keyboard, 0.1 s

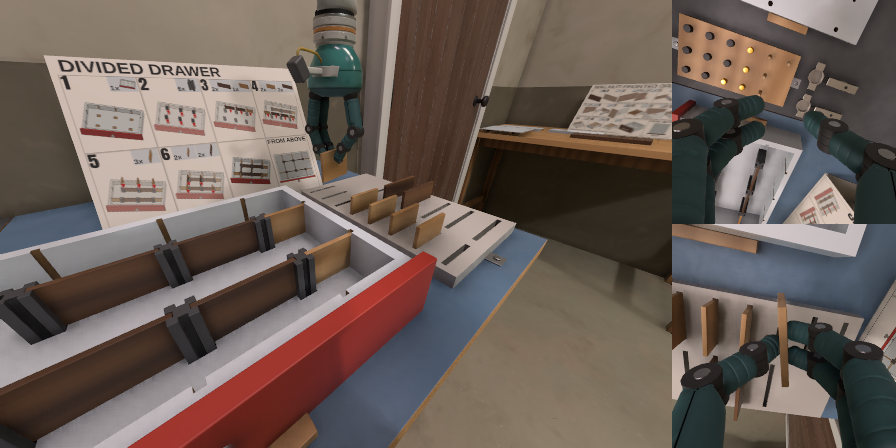R -3 88 399, -1 100 0, -80 -1 61, 0, tips 0 -9 144, 12 8 146, -12 8 146. L -460 -44 -29, 1 100 0, -81 0 58, 31, tips 0 25 145, 12 -23 147, -12 -23 147. Base. Head -30 30. Camera 191, 0 50 87, 100 0 0

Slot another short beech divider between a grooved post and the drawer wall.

R> a19 r5 s14 q4
